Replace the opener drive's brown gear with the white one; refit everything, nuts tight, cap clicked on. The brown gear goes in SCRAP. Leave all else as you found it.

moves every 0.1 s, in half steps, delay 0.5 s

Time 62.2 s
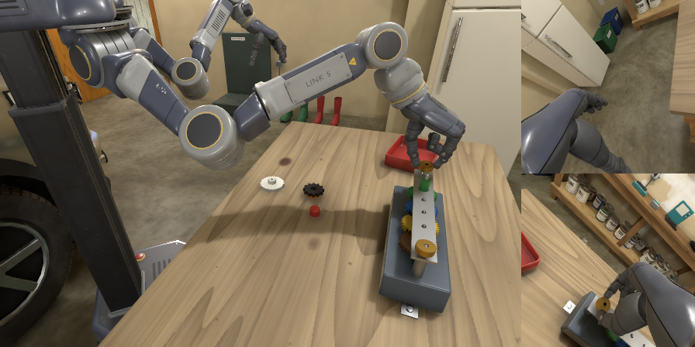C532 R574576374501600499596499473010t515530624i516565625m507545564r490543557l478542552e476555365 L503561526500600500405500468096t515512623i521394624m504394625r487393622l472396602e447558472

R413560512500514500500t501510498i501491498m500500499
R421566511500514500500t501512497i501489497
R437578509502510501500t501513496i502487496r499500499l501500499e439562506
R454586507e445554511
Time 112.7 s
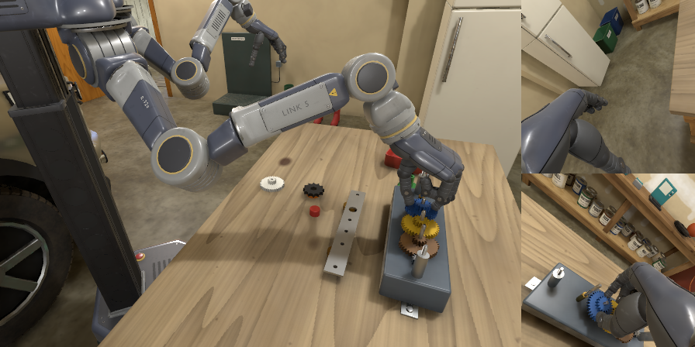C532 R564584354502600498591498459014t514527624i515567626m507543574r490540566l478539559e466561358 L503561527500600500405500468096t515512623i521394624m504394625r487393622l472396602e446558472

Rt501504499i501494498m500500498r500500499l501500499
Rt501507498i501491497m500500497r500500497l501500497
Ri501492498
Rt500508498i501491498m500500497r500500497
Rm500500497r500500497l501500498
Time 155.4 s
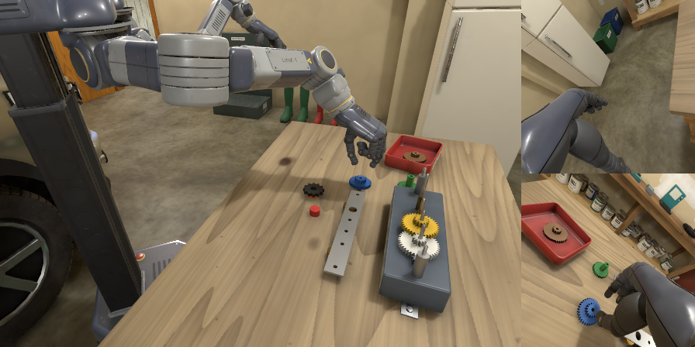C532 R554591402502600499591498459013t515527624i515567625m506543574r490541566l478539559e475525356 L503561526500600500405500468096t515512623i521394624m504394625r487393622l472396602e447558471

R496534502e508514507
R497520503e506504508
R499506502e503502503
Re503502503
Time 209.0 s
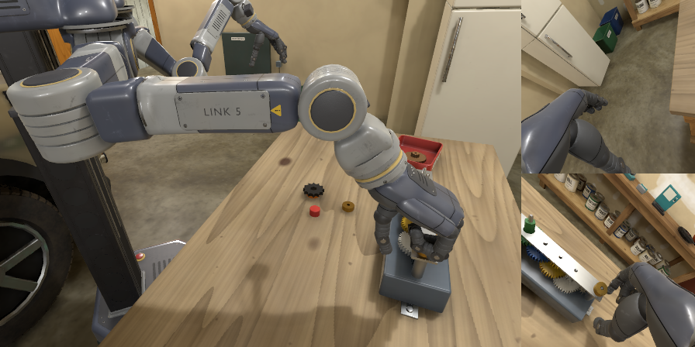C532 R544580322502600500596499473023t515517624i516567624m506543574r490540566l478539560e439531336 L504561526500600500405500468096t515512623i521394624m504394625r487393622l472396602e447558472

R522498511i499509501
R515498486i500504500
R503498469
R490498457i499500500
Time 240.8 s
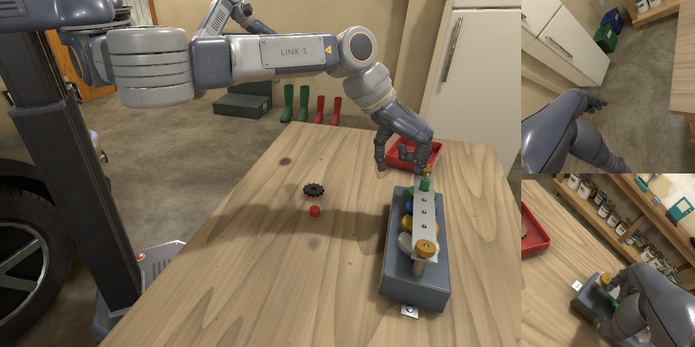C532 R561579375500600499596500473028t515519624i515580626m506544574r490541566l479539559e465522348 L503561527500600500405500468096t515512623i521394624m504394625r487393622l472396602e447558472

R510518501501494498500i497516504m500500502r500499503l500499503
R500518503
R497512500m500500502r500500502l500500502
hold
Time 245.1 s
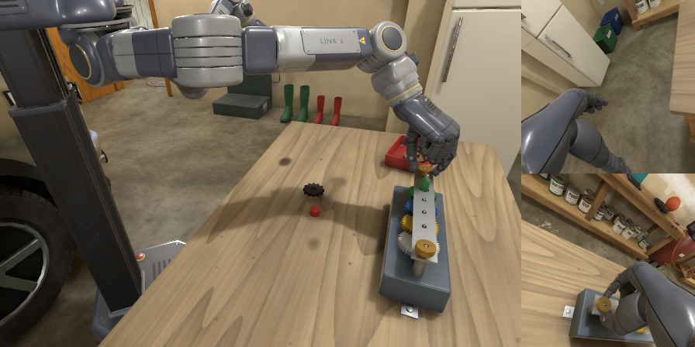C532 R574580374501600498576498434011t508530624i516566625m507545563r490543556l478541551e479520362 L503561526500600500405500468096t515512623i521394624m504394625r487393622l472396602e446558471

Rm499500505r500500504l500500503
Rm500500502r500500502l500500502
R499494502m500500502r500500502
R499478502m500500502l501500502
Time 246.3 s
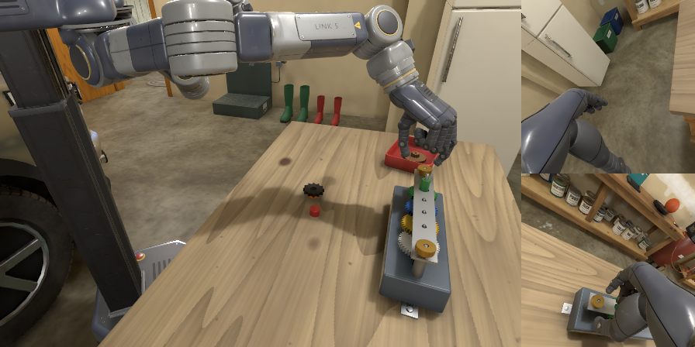C532 R569573376501600498577498436029t515517624i515578625m506544574r490541565l479539559e477516361 L503561527500600500405500468096t515512623i521394624m504394625r487393622l472396602e446558472

R398532541502482501500
R408540536502484501500
R421548530499486502500e476518485
R450548520e492518493
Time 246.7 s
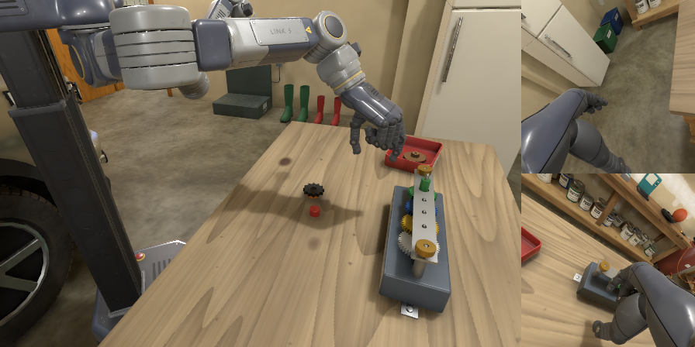C532 R549576384502600498584497446035t515513624i515581625m506544574r490540566l479539559e466517350 L503561526500600500405500468096t515512623i521394624m504394625r487393622l472396602e447558472

R478540510e503520500
R493522505502498501500e501516498
Re502504501
hold
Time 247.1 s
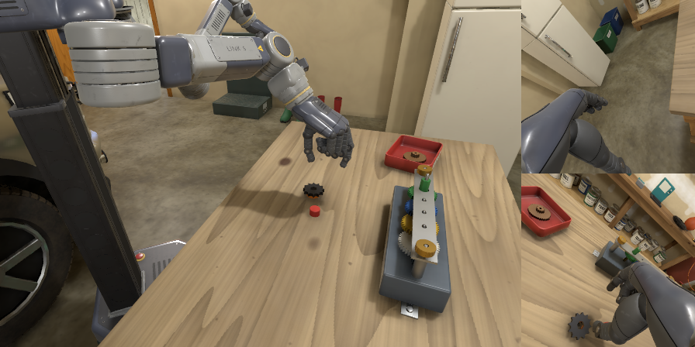C532 R528584392502600499590498457035t515513624i515581625m506544574r490540566l479539559e455519343 L503561527500600500405500468096t515512623i521394624m504394625r487393622l472396602e447558472

hold
R499512502
R500530500
R498542499
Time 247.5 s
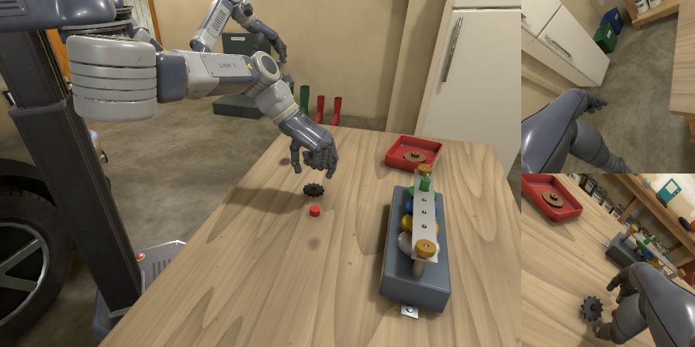C532 R524591394501600499592498460035t515513624i515581625m506544574r490540566l479539559e454523342 L504561527500600500405500468096t515512623i521394624m504394625r487393622l472396602e447558472

R497544500e507528501
R497536500e509518502
R499522502
hold
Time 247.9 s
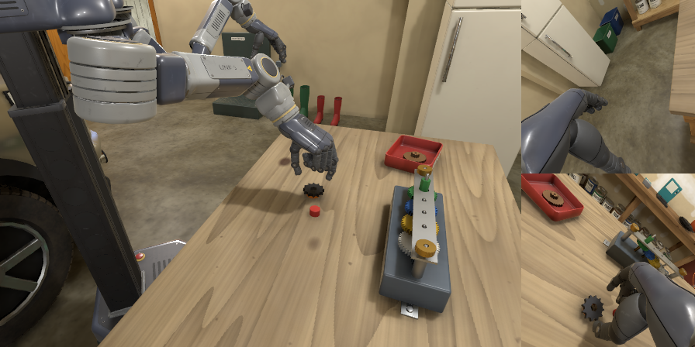C532 R524593394501600499591498460035t515513624i515581625m506544574r490540566l479539559e454523342 L503561527500600500405500468096t515512623i521394624m504394625r487393622l472396602e447558472

hold
Rt501505501i500496500
Ri500495500
Rt500505500i500495500
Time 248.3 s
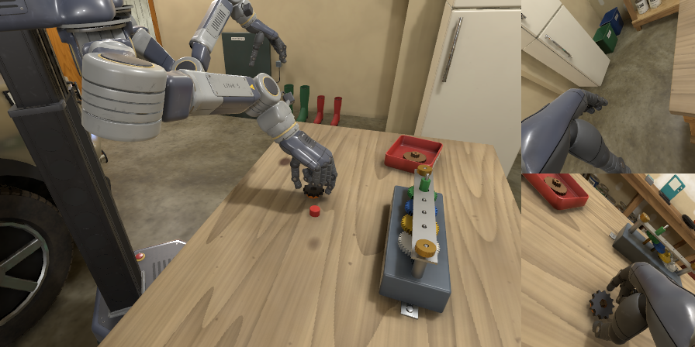C532 R524602393501600499591499460035t515513624i515581625m506544574r490540566l479539559e455528342 L503561526500600500405500468096t515512623i521394624m504394625r487393622l472396602e446558472

Rt500504500i500495500
Rt500504500i500495500
Rt500499500i500498500
Rt500504499i500495499m500500499
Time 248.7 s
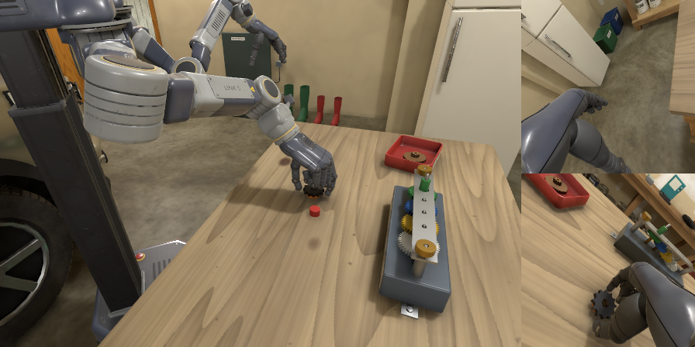C532 R524603393501600499591498460032t515515624i515579625m506544574r490540566l479539559e456529342 L503561526500600500405500468096t515512623i521394624m504394625r487393622l472396602e446558472

Rt501510498i501490498m500500497r500500497l500500498
Rt501515497i501486497
Rm500500497r500500497l501500497
Rt501515497i502486497m500500497r500500497
Rm500500497l501501498
Rm500500497r500500497l500500498
R497496500m500500497r500500497l500500498
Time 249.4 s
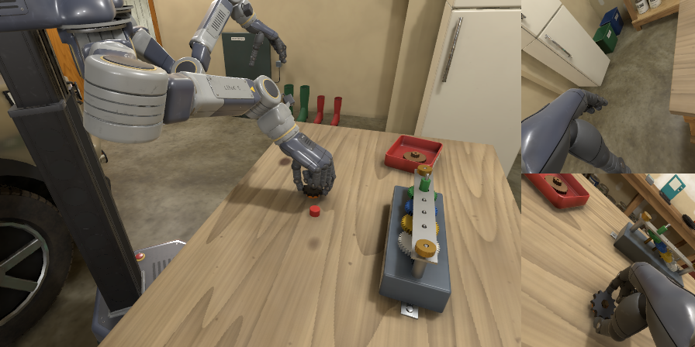C532 R524602393501600499591498460026t515518624i515574625m506544573r490540565l479539559e456529342 L503561526500600500405500468096t515512623i521394624m504394625r487393622l472396602e446558472

R497484500
R500466500m500500497r500501497l500501498
R514442491
R530426478500496500500e488454495
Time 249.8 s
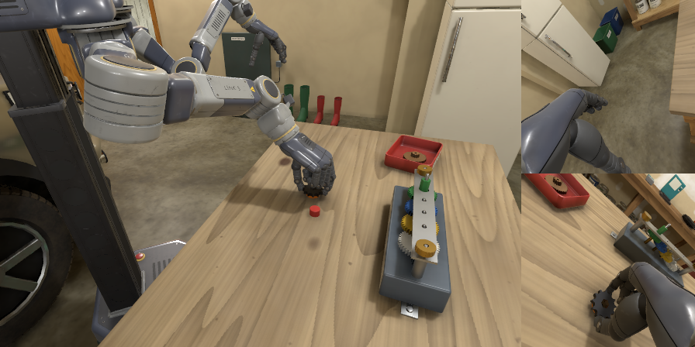C532 R524603393501600499591498460024t515520624i515574625m506544569r490540561l479540556e456529342 L503561526500600500405500468096t515512623i521394624m504394625r487393622l472396602e446558472

R547424464500490500500m500501498r500501499l500501498e486452498
R562432453501488498500e489462501
R570436450501488498500
R572434448498488499500r499501499
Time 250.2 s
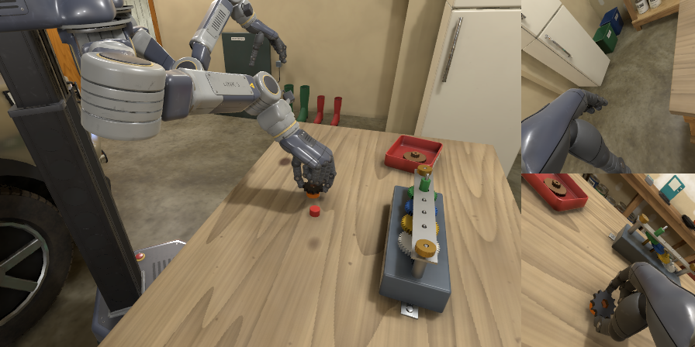C532 R524599393501600499591498460024t515520624i516574625m506544566r490540559l479540553e455528342 L503561526500600500405500468096t515512623i521394624m504394625r487393622l472396602e446558472

R569436448498488499500
R567436450498486499500
R567436450498486499500e525492514
R569440448498488499500e535492520
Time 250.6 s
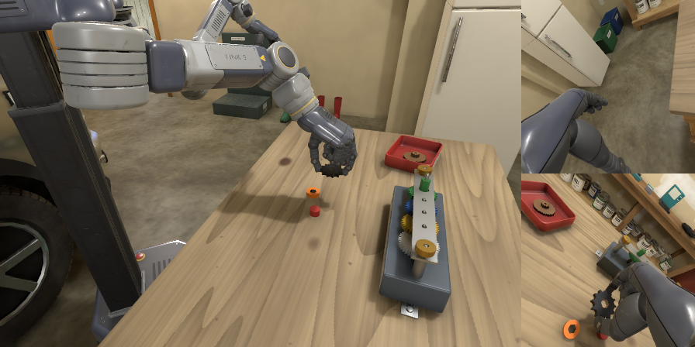C532 R534585386501600500594499465025t515520624i516574625m506545563r490541557l478541551e452518341 L503561526500600500405500468096t515512623i521394624m504394625r487393622l472396602e447558472

R569450448500488500500e538504523
R563466454501488498500e544514525
R539496470498492499500
R515518486
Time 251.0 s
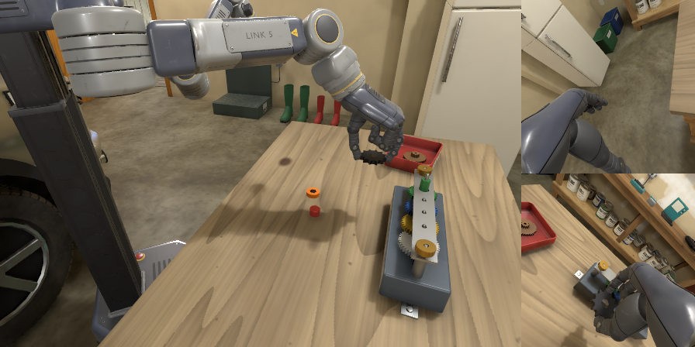C532 R550571374501600500597499474025t515520624i516574625m506545563r490542556l478541551e455516343 L503561526500600500405500468096t515512623i521394624m504394625r487393622l472396602e447558472

R501516496
hold
R496498502
R496498502
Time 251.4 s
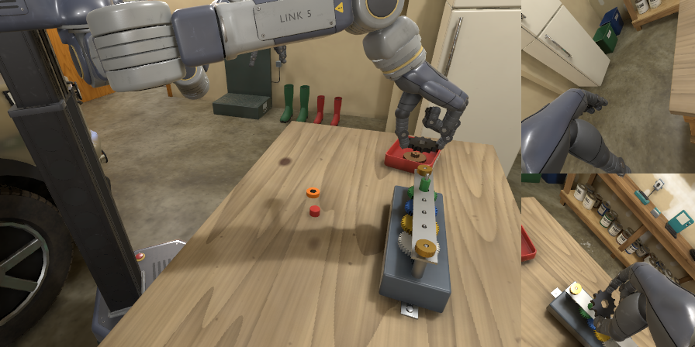C532 R566561364501600500599499483025t515520624i516574625m506545563r490542556l478541551e463516348 L503561526500600500405500468096t515512623i521394624m504394625r487393622l472396602e446558472

R496500502500502497500
R494510500498502493500
R493520502495504490500
R492532501493506486500
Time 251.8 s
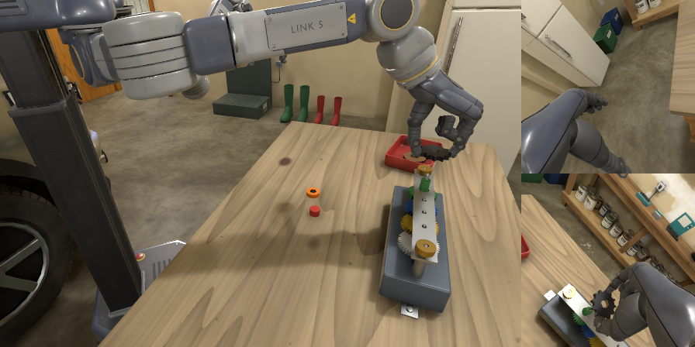C532 R568564362502600500599498485025t515520624i516574625m506545563r490542556l478541551e464518348 L503561526500600500405500468096t515512623i521394624m504394625r487393622l472396602e446558472

R492540503492506482500
R490538505493504483500e484510488
R492528506495502488500
R493518502497500492500
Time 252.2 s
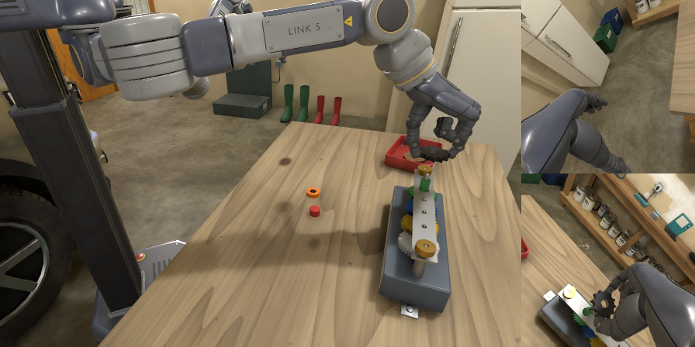C532 R568565362504600499599496484025t515520624i516574625m506545563r490542556l478541551e463519347 L503561527500600500405500468096t515512623i521394624m504394625r487393622l472396602e447558472

R496512502
R498504499
R501500498
hold
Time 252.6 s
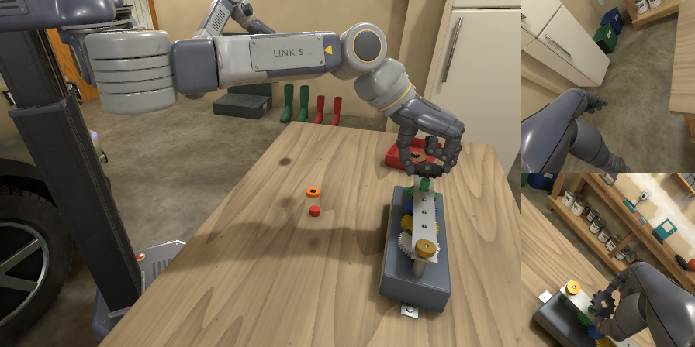C532 R567573362515599493597484480025t515520624i516574625m506545563r490542556l478541551e459521344 L503561526500600500405500468096t515512623i521394624m504394625r487393622l472396602e447558472

R502498501502500501500
R500498500503500508500
R501498498508500515500
R501498498510500519500
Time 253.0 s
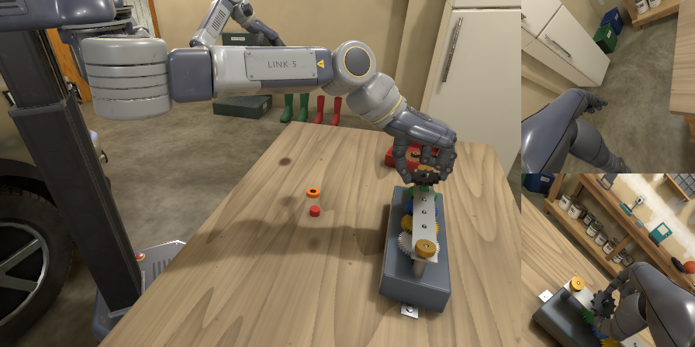C532 R567576362518598492596480481025t515520624i516574625m506545563r490542556l478541551e458523344 L503561526500600500405500468096t515512623i521394624m504394625r487393622l472396602e447558472

R501498498510500519500
R500498503507500514500
R497498503
R496498502
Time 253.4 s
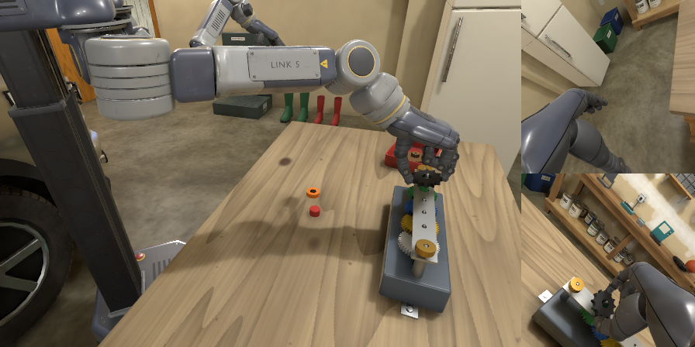C532 R568576362516599493597483480025t515520624i516574625m506545563r490542556l478541551e459523344 L503561526500600500405500468096t515512623i521394624m504394625r487393622l472396602e446558472

hold
R496498502
hold
hold
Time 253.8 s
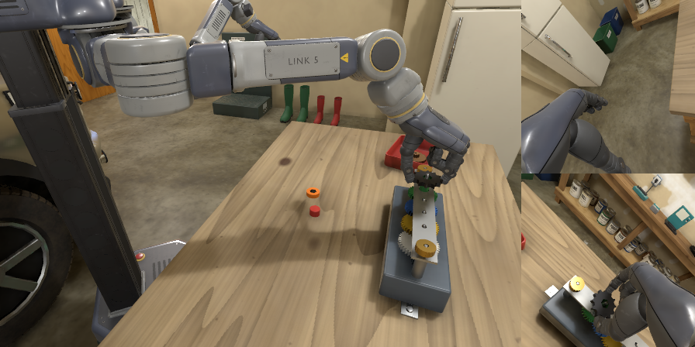C532 R568577362503600500598497480025t515520624i516574625m506545563r490542556l478541551e464523347 L503561526500600500405500468096t515512623i521394624m504394625r487393622l472396602e446558472

R497506500
R496516502
R497518500
R497516500
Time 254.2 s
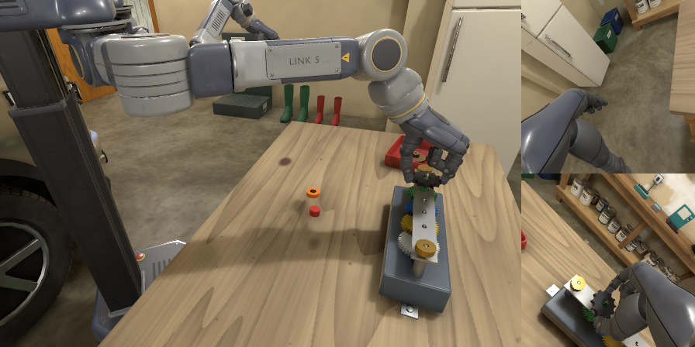C532 R568577362502600500598498480025t515520624i516574625m506545563r490542556l478541551e464523347 L503561526500600500405500468096t515512623i521394624m504394625r487393622l472396602e446558472

hold
hold
hold
hold
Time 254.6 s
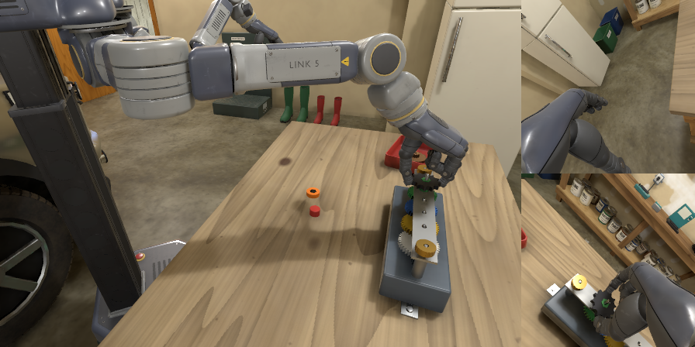C532 R568579362502600500598498480025t515520624i516574625m506545563r490542556l478541551e464525347 L503561526500600500405500468096t515512623i521394624m504394625r487393622l472396602e447558472

hold
Rt501507499i500493499
Rt500501500i500499500
Rt500498500i500502500
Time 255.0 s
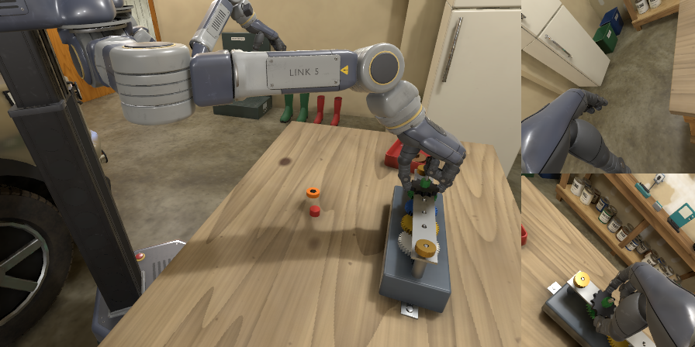C532 R568581362502600500598498480025t515520624i516574625m506545563r490542556l478541551e464526347 L503561526500600500405500468096t515512623i521394624m504394625r487393622l472396602e446558472

Rt500497500i501503500
Rt500496500i500503500
Rt500492500i500507500m500499503r500499502l500499501
Rm500500506r501497503l501498505
Ri500505500m500500506r500499506l500499504
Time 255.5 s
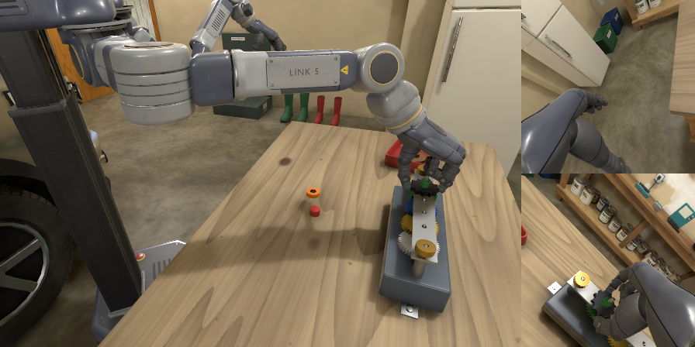C532 R568581362502600500598498480026t515519624i515575625m506545563r490542556l478541551e464526347 L503561526500600500405500468096t515512623i521394624m504394625r487393622l472396602e446558472

Rm500500506r500499504l501498504
Rm500499505r500500503l500499504
Rm500499504r500500502l501499504
Rm500500503r500500502l500501503
Rr500500502l501500502
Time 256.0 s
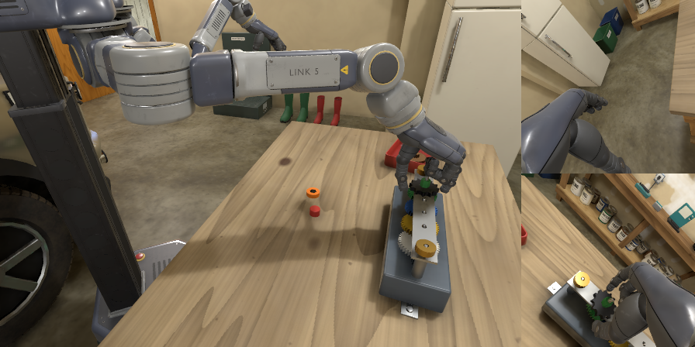C532 R568581362502600500598498480037t515512624i516582625m506544566r490541558l478540552e464526347 L503561526500600500405500468096t515512623i521394624m504394625r487393622l472396602e446558472

Rr500500502
R497492503r500500502
R497482503e503490503
R496470502e503482503
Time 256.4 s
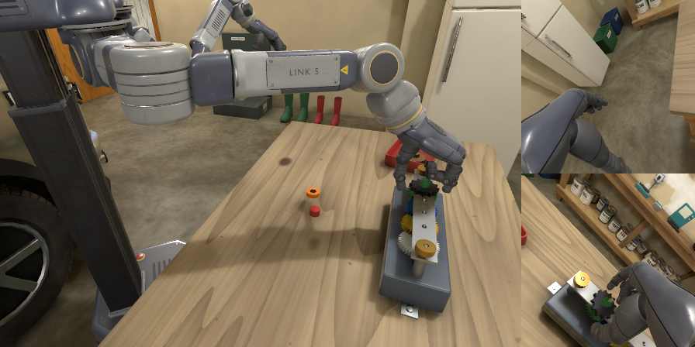C532 R568581362502600500598498480039t515510624i516584625m506543573r490540562l478539558e464526347 L503561526500600500405500468096t515512623i521394624m504394625r487393622l472396602e446558472

R497456500e500480503
R497454500e502478504
R497464503e502484504
R497480503
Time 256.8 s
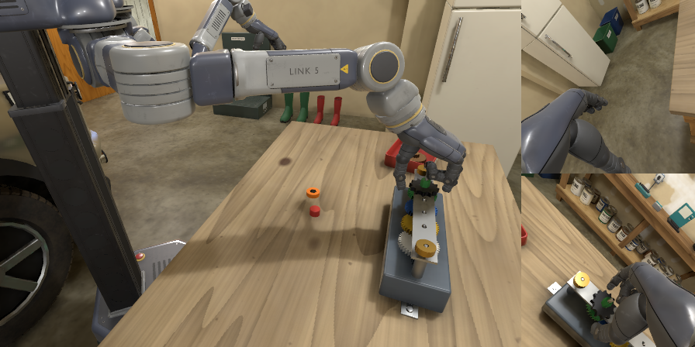C532 R568580362502600500598498480039t515509624i516584625m506544574r490540565l479539560e464526347 L503561526500600500405500468096t515512623i521394624m504394625r487393622l472396602e446558472

R497490500
hold
R497498500
hold
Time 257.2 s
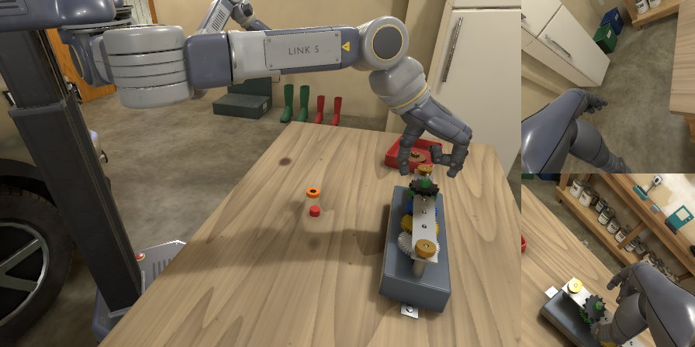C532 R568572362503600500598497480039t515509624i516584625m506544574r490540566l479539560e464521347 L503561526500600500405500468096t515512623i521394624m504394625r487393622l472396602e446558472

Rt500499500i500502500
Rt499495501i499507501
Rt499487501i499514500
Rt500482500i500518499
Rt500484498i500514498
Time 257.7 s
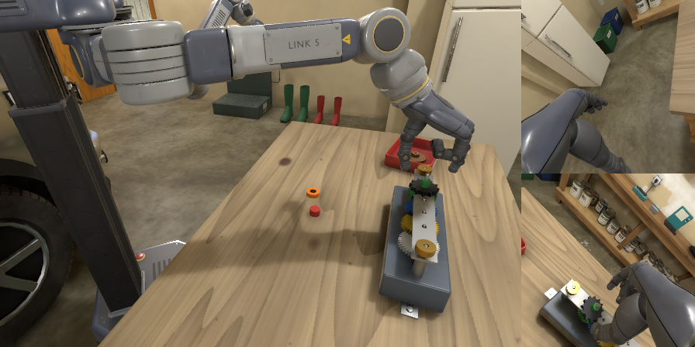C532 R568571362502600500598498480039t515509624i516584625m506544574r490540566l479539560e464520347 L503561526500600500405500468096t515512623i521394624m504394625r487393622l472396602e447558472

Rt501490498
hold
hold
Ri500501500
R496490502
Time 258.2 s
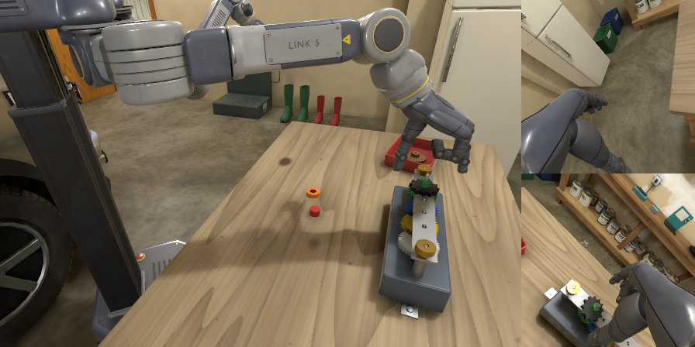C532 R568571362502600500598498480063t515494625i515601625m506544574r490540566l479539560e464520348 L503561526500600500405500468096t515512623i521394624m504394625r487393622l472396602e447558472

R496476502
R488464508t500508502i500492502
R470458522500504500500t500512501i500484500
R449476538500506500500t500511501i500484498
R433510550500508500500t500510499i500489493e466478484
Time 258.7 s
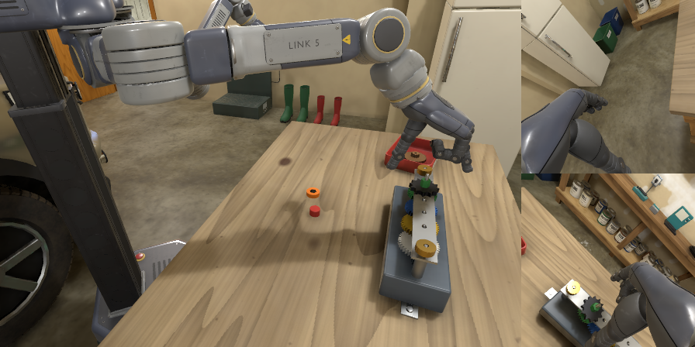C532 R568571362502600500598498480072t515487623i515605624m506544574r490540566l479539560e464520347 L503561526500600500405500468096t515512623i521394624m504394625r487393622l472396602e447558472

R424536553500510503500t500510494i501488483e468484485
R423544555500510503500t500512486i501489485e472492486
R425546556502508501500t500512484i501490490e479498490
R425546556502508501500t500510487i500497497
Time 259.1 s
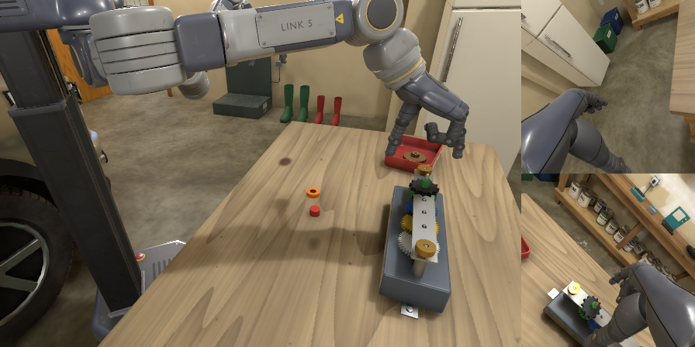C532 R564564365503600500597497478057t515497625i515593625m506544574r490540566l479539560e462517347 L503561526500600500405500468096t515512623i521394624m504394625r487393622l472396602e447558472

R423544555500510503500t500505494i500497500
R423544555500510503500t500503498i500499500
R428548552502510501500t500502499e507514501
R439558545502508501500t501505499i501497499m500500499r500500499l500501499e514522502
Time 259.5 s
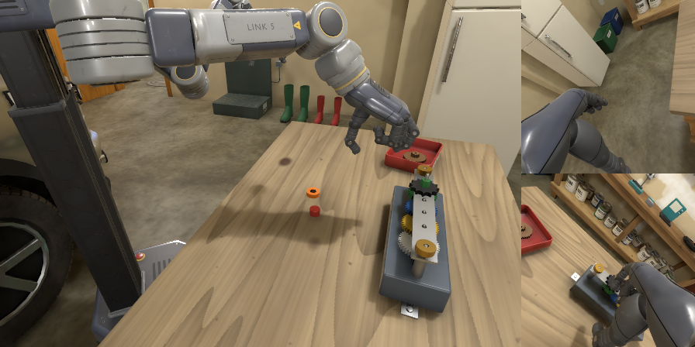C532 R548571376502600499596498471035t516511616i516577608m506544574r490540566l479539560e454513343 L503561527500600500405500468096t515512623i521394624m504394625r487393622l472396602e447558472

R458556533t500501500i500498500m500499500r500500501e519528506
R478546516499502502500t501503500i501496499m500500498r500500499e516526503
R490528505t500499500i499502500m500500501r500500501l500500501
R496510502
